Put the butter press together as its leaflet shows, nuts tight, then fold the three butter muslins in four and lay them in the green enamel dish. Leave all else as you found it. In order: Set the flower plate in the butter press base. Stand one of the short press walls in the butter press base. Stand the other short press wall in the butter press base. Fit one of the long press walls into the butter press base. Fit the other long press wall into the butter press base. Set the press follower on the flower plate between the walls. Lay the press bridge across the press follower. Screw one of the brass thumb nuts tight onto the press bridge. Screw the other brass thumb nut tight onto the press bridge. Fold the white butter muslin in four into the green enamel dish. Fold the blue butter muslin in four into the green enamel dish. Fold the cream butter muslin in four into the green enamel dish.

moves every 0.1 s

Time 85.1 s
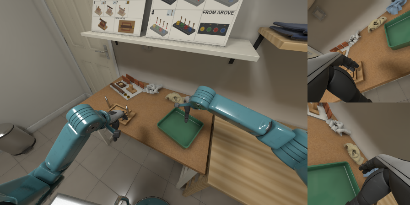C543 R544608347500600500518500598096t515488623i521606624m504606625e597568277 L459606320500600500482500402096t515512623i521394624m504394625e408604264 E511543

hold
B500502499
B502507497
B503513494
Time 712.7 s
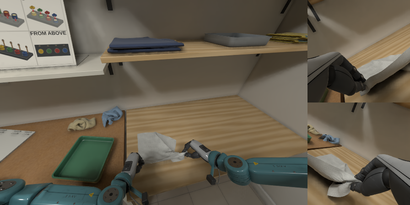C538 R541634315459590518471468590000t517542625i522551626m507546624e627561266 L484634302529590533511531406000t512459624i521454624m504453625e400588259 E488538

R502505492 L502504492
R502504494 L501504494
R502503495500500501500 L501503495
R501502497
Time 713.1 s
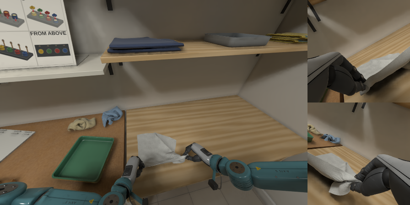C538 R541635312459589518471468590000t517542625i522551626m507546624e627561265 L485635299529589534511532406000t512459624i521454624m504453625e401589258 E488538

hold
hold
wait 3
B497500500
B486500500
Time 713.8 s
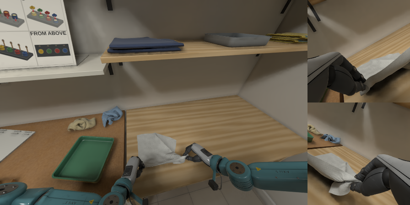C538 R541635312459589518471468590000t517542625i522551626m507546624e627561264 L485635299529590534511532406000t512459624i521454624m504453625e401589258 E488538

B470500500
R500498497501500500500 B457500500
B449500500
R500500499 B448500500
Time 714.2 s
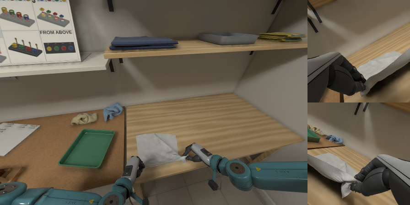C538 R541635312459589519471468590000t517542625i522552626m507546624e627561265 L485635300529589534511532406000t512459624i521454624m504453625e401590258 E488538

B454500500
B466500500
B482500500
hold
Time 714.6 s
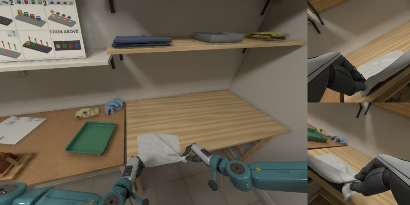C538 R541635312459589519471467590000t517542625i522552626m507546624e627562266 L485635300529589534511532406000t512459624i521454624m504453625e401590259 E488538

hold
hold
hold
hold
